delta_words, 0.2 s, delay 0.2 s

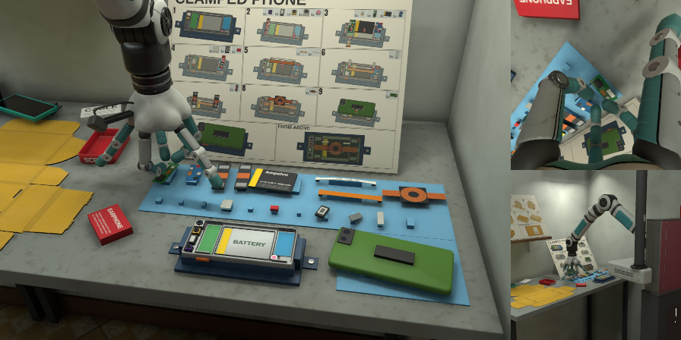R -171 453 678, 0 100 0, 34 0 94, 19, tips 0 -18 131, 109 -35 132, 10 14 131, -10 14 132, -110 -36 131. Base. Camera 485, -2 57 82, 100 4 0

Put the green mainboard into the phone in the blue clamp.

R left 5 down 5 near 1 tipaway 0 open 4t500499501i503499496m501501502r499501501l498500499
